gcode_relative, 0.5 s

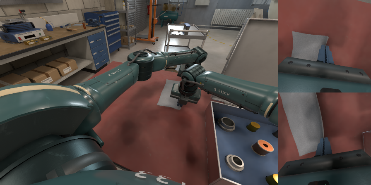R 514 177 16, 27 13 -95, 36 -93 -3, 2. L 682 240 16, 21 16 -96, 35 -93 -8, 2. Base. Head 43 40. Camera 91 57 417, 56 52 -64, 68 -73 0

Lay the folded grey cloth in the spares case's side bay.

T1 G91 G1 X-7.5 Y1.7 Z49.6 A0.0 B0.0 C0.0 S3.1
T2 G91 G1 X-6.9 Y1.9 Z50.2 A0.0 B0.0 C0.0 S3.1
